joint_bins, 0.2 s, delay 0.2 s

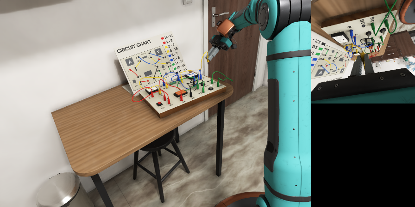R joints 17 19 88 42 100 -126, 764 -58 924, -17 74 -65, -96 -27 -5, 10. Base. Camera -186 347 1298, 85 -7 -52, -17 -97 -15

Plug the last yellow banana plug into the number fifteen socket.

128 130 134 129 122 124 0 128 128 128
